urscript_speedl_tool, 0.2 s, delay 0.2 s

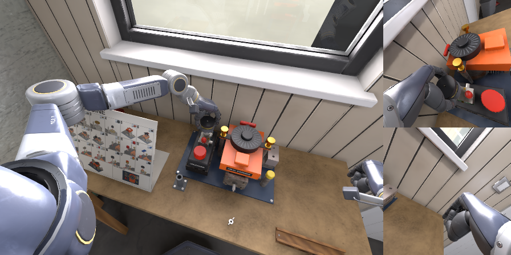R 490 500 232, 19 91 37, 39 -41 83, 0, tips 21 44 80, 17 48 125, 6 44 74, -10 40 66, -22 38 60. L 60 524 462, 1 100 -7, -94 -2 -34, 51, tips 15 -14 124, 24 -81 126, 6 -79 125, -10 -43 56, -22 -42 51. Base. Camera 688, 0 76 65, 100 0 0

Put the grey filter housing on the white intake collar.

speedl(in_tool([0.000, 0.000, 0.000, 0.00, 0.00, 0.00]), a=5) # right
rq_move(255) # right
set_thumb([0.000, 0.000, 0.000]) # right
set_index([0.000, 0.000, 0.000]) # right
set_middle([0.000, 0.000, 0.000]) # right
set_ring([0.000, 0.000, 0.000]) # right
set_little([0.000, 0.000, 0.000]) # right
speedl(in_tool([0.001, -0.001, 0.015, 0.04, -0.13, 0.00]), a=5) # left
rq_move(160) # left
set_thumb([0.000, 0.000, 0.000]) # left
set_index([0.000, 0.000, 0.000]) # left
set_middle([0.000, 0.000, 0.000]) # left
set_ring([0.000, 0.000, 0.000]) # left
set_little([0.000, 0.000, 0.000]) # left
set_base([0.000, 0.000, 0.00])
